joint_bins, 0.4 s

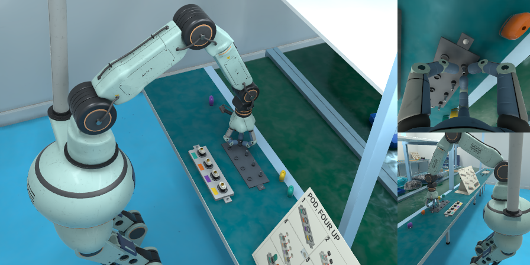R joints -2 46 99 0 27 5, 489 21 20, 0 0 -100, 100 -3 0, 19, tips 0 -18 132, 15 8 132, -15 9 132. Torso joints 274. Base. Camera -189 -1161 1348, 29 67 -69, 92 -39 1

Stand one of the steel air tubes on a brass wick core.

128 130 127 128 127 128 32 128 128 128 127 128 128 129 128 129 128 128 128 128
